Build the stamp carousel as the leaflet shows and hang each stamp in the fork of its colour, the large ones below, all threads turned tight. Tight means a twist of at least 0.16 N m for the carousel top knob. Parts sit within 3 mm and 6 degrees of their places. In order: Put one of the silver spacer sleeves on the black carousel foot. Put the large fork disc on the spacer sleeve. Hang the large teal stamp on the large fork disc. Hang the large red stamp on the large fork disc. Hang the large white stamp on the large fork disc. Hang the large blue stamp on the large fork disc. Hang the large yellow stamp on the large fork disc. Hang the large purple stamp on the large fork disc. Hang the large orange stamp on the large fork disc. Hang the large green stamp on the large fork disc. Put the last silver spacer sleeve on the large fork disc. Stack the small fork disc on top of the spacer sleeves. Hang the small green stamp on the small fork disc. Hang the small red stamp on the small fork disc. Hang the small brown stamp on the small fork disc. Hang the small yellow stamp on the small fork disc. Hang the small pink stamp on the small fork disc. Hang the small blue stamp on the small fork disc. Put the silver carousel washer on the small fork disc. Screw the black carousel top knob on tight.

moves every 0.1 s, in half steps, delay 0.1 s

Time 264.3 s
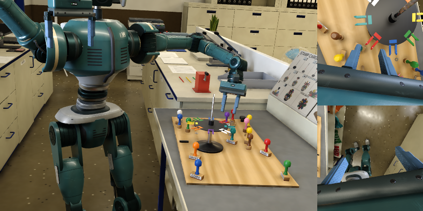C517 R440536500500600501420500440110e371497524 L583616616483593467411499545041e548552694

L536538504515534492500
L525538499511528492500
L515532496507520495500
L508518497504510495500
L503506499
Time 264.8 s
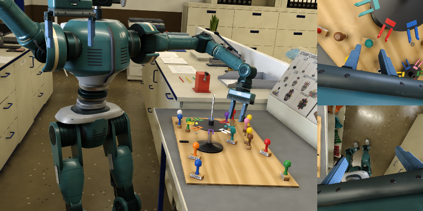C517 R440536500500600501420500440110e371497524 L590625616482596481424499566041e555550683

hold
hold
L497516496
L495534491
L494544490
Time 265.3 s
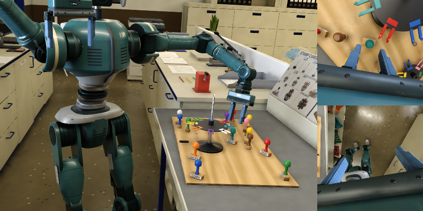C517 R440536500500600501420500440110e371497524 L589628615483597481425499566041e556550682

L493542492
L493534492
L495524496
L499512497
hold
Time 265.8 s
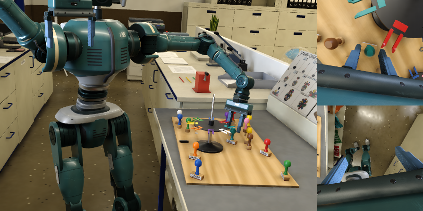C517 R440536500500600501420500440110e371497524 L588637613482597481425499566041e558551679

L500500500
L500500500500500500460
hold
hold
hold
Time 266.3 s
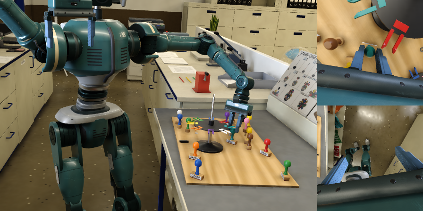C517 R440536500500600501420500440110e371497524 L588637613482597481425499566024e558551678

hold
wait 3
L500490500500502500500
L500480500500506500500
L500480500500514500500
L503486499500522500500e506492492
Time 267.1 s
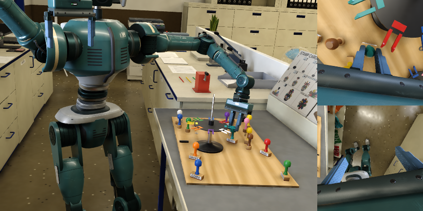C517 R440536500500600501420500440110e371497524 L588635613482597481425499566023e558551679

L507486495500530500500e511492481
L511484492500536500500e514494476
L511484490500538500500e516496472
L512482484500536500500e515494469
L512482479500536500500e515494465
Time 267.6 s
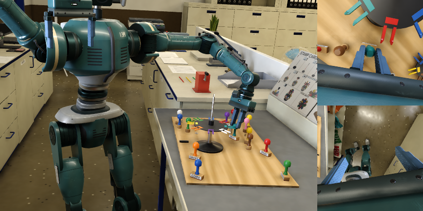C517 R440536500500600501420500440110e371496524 L590631612477597487447499585023e560549674

L511482477500538500500e515494460
L510482474500538500500e513492460
L508480470500536500500
L504478464500536500500
L498478462500536500500
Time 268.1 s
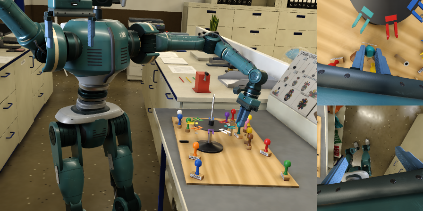C517 R440536500500600501420500440110e371497524 L592626605474596495479499598023e563548664

L491482463501536498500
L488484465501534498500
L487488472500528500500
L490492480500518500500
L494496490500510500500
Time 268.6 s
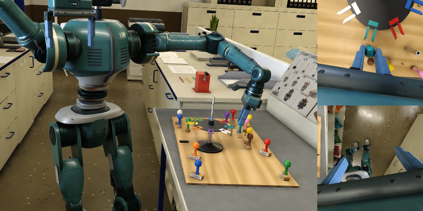C517 R440536500500600501420500440110e371497524 L590621596474597504510499599023e565546654

hold
hold
hold
L483506503
L467508504500498500500
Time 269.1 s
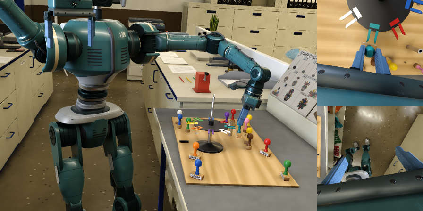C517 R440536500500600501420500440110e371497524 L589621595474597505515499599023e566546653

L462508506
L464506505
L474510503
L483512503
hold
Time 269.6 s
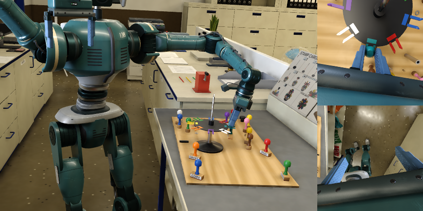C517 R440536500500600501420500440110e371497524 L581623596475597504514499599023e565547658

L497502501
hold
hold
L500500500500500500517
hold
hold
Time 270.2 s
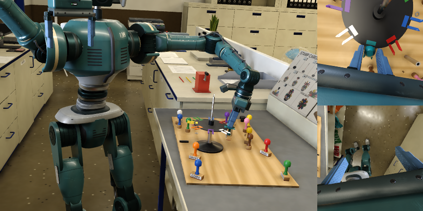C517 R440536500500600501420500440110e371497524 L580624596474597504514499599033e565547659

hold
L503488499
L504468500e499486502
L507460499501498498500e498482504
L512468497500496496500
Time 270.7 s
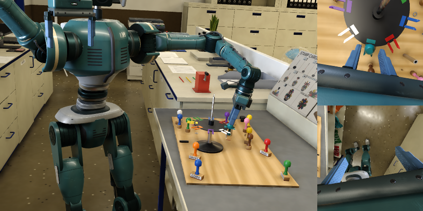C517 R440536500500600501420500440110e371496524 L581620596475597504514499599040e565546659

L532484493499492488500
L563498488498486481500
L588512482499482475500
L603522479500480473500
L606528478500482478500
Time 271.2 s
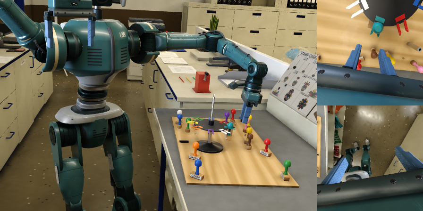C517 R440536500500600501420500440110e371496524 L595618593489599501502499600040e565544656

L603530479499488484500e509516426
L587530480501494489500e503520424
L567522485501498494500e500520431
L540514490
L518506495
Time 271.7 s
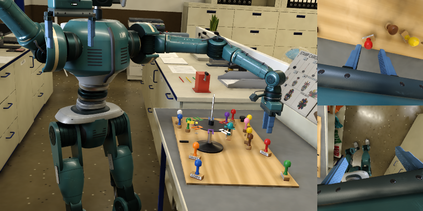C517 R440536500500600501420500440110e371497524 L618626588498600501494499600040e566549638

hold
hold
hold
L500518500
L500536500
L500546500
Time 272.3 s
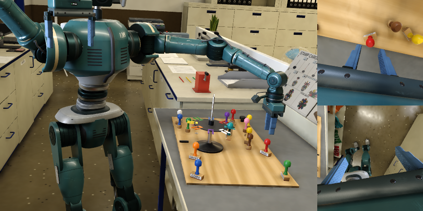C517 R440536500500600501420500440110e371497524 L619626587499600501494499600040e566551635

L500544500
L500536500
L500526500
L501514498
L500506500
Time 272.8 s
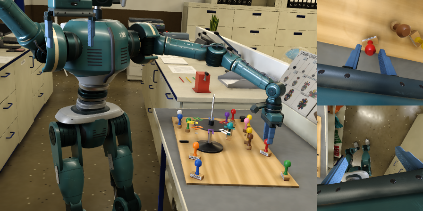C517 R440536500500600501420500440110e371497524 L619638587499600501494499600040e565557632

hold
L500500500500500500460
hold
hold
hold
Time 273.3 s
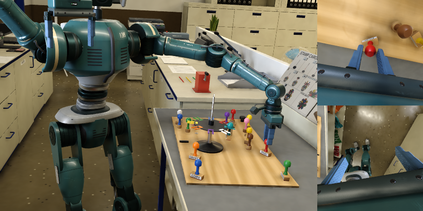C517 R440536500500600501420500440110e371497524 L619638587499600501494499600027e565557632

hold
hold
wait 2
L499478502
L498452504
L492426512500498500500e508450539
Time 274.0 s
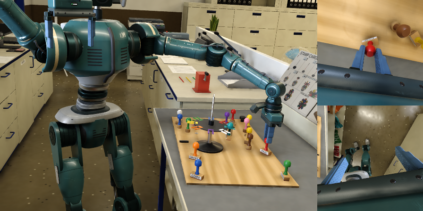C517 R440536500500600501420500440110e371497524 L619635587499600501494499600023e565556633

L482416520500496500500
L468418534
L455430543
L441450554499496502500
L429472559
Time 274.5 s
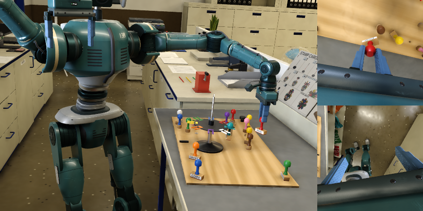C517 R440536500500600501420500440110e371497524 L611615595500600500492500600023e566544650

L421496562501496503500
L419516563e470512590
L423532559502498501500
L429540550
L445538540
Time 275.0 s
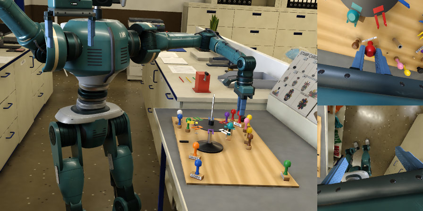C517 R440536500500600501420500440110e371496524 L591617611501600500489500599023e559546675

L463530527499498502500
L481516513
L494506504
hold
hold
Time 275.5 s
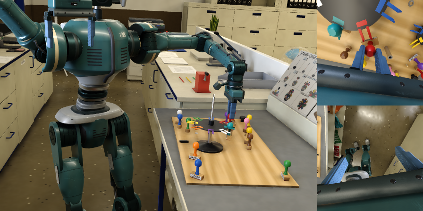C517 R440536500500600501420500440110e371497524 L585622616500600500488500599023e555549683

L487502489
L475506479498500499500
L470506475
L471504477
L479506483
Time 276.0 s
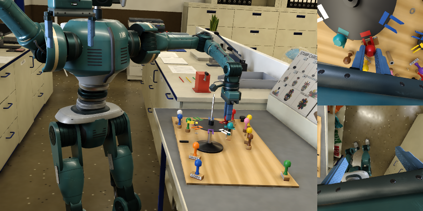C517 R440536500500600501420500440110e371497524 L580623613501600499488501599023e556549682

L486510491
L493508497
L496504498
hold
hold
L502500501500500500517
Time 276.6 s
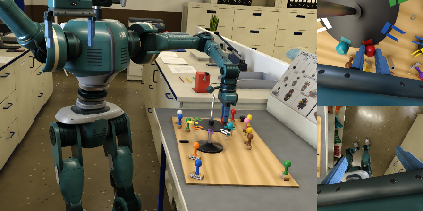C517 R440536500500600501420500440110e371497524 L577624611500600499488501599023e557549680

hold
hold
hold
L500496500
L500480500
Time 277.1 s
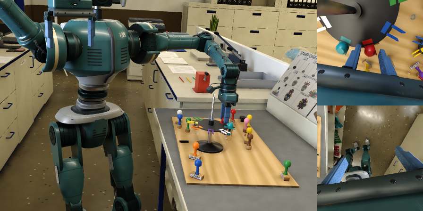C517 R440536500500600501420500440110e371497524 L577624611500600499488501599040e557549680

L498464499
L494466504500502504500
L489476515499502511500
L474482536498504519500
L459484558498504528500
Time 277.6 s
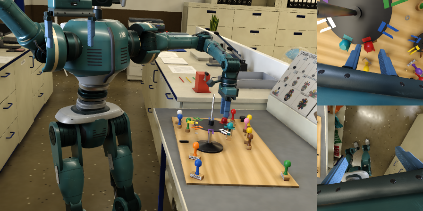C517 R440536500500600501420500440110e371497524 L576618611498600499489501599040e556549683

L446488576498506532500
L440494584497506534500e446528561
L435502589498506532500e440534560
L436508587499504530500e438530555
L436516587500504527500e436526549
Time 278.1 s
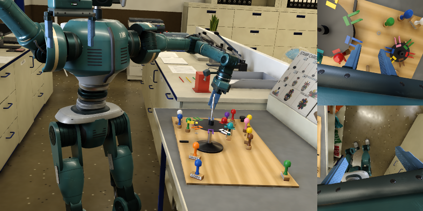C517 R440536500500600501420500440110e371497524 L563615632470595498494500600040e543555698

L437524585500504522500e430524549
L438530583499504515500
L441532581501502512500e426500542
L444530580500502509500e432482536
L449526575501502507500e431480533
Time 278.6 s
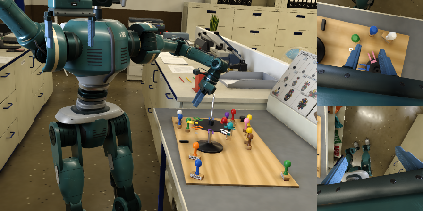C517 R440536500500600501420500440110e371497524 L547621655454589499497499600040e524560712

L458518560e442488523
L471512542501500503500e457496515
L485506522
hold
hold
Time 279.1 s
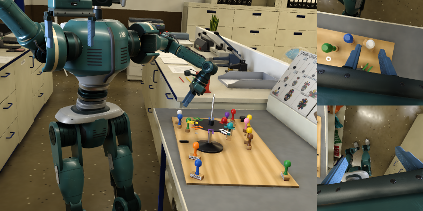C517 R440536500500600501420500440110e371497524 L537625669450587500497499600040e511557717

hold
L493516501
L485530499
L479538499
L479538499
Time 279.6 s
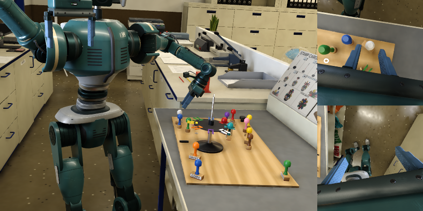C517 R440536500500600501420500440110e371497524 L536627669450587500497499600040e511557717

L482530500e493508501
L487520498
L494512499
hold
hold
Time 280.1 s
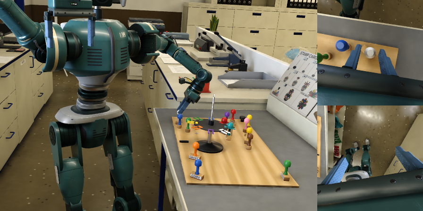C517 R440536500500600501420500440110e371497524 L532635669450587500497499600040e510559717

L500498500500500500460
hold
L500500500
hold
hold
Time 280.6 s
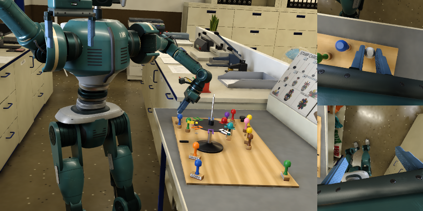C517 R440536500500600501420500440110e371497524 L532635669450587500497499600024e510558717

hold
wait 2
L503484499
L510466498500502500500
L528454491500506500500
L551450482500508500500e542500487
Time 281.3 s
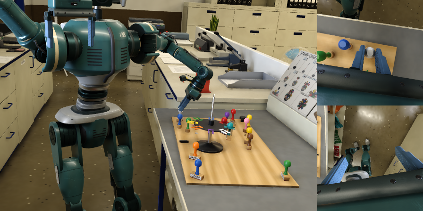C517 R440536500500600501420500440110e371497524 L533631669450587500498499600023e510558718

L571450472500508500500e565504476
L583452465500508500500e577500468
L589458458500508500500e586496459
L589462454500508500500e587490453
L587468448500506500500e586486446
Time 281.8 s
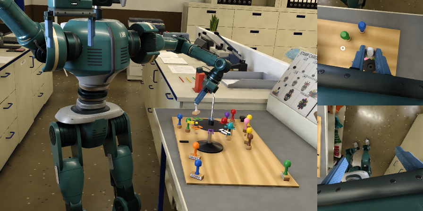C517 R440536500500600501420500440110e371496524 L553618659450587504506499600023e527557711

L586472446500506500500e582482440
L586476441e578480433
L584478436501506498500
L579482432501506498500
L575486427501506498500
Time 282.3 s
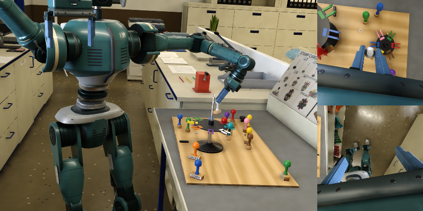C517 R440536500500600501420500440110e371497524 L576612643450586507511499599023e548552693

L570490423498506499500
L566494418498508499500e550478395
L558500412501508498500e545482386
L549504406501508498500e533490385
L535510404501508498500e527504384
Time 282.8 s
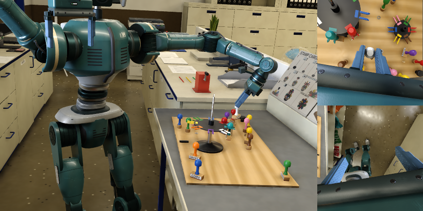C517 R440536500500600501420500440110e371497524 L592610621450586510518499598023e563546665

L523514400499510497500e517510386
L506520399498512499500e507516393
L490522400500514500500e496516401
L472524405500514500500
L456526412501514498500
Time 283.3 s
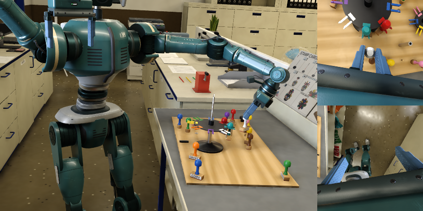C517 R440536500500600501420500440110e371497524 L594615594451586515528499596023e566549635

L444524422500514500500
L438522435500514500500
L445518452498510499500
L457512469500508500500e497496492
L478504485e497492492
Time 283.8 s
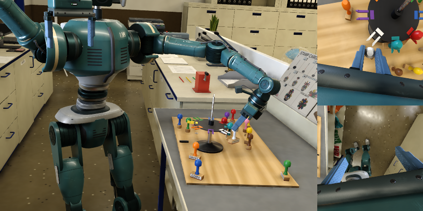C517 R440536500500600501420500440110e371496524 L579621577454586521539499592023e564552625

hold
L500500500
hold
L496500503
L489504513498500499500
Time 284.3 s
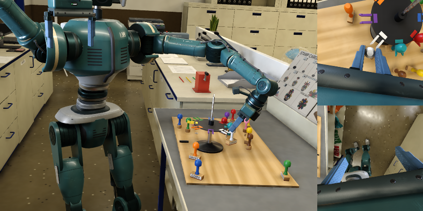C517 R440536500500600501420500440110e371496524 L577621576453586521540499592023e564551624

L482506524
L478506532
L477506529
L483508523
L489510515
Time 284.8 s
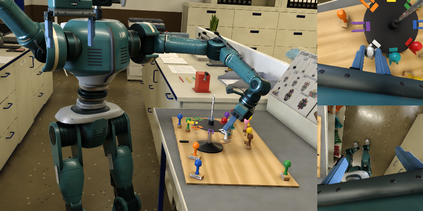C517 R440536500500600501420500440110e371496524 L572623582454586520540500592023e565550633

L495508506
hold
hold
L500502500500500500517
hold
